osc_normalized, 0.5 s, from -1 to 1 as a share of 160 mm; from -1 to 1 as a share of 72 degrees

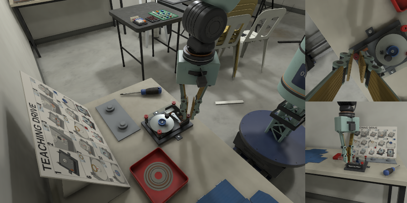R 812 -135 853, 0 0 -100, 77 -63 0, 14. Base. Camera 1180 197 1360, -39 -62 -68, -84 55 -3

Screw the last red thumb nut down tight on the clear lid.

[0.000, 0.000, 0.000, 0.000, 0.000, -0.586, 0.91, 0.000, 0.000, 0.000]
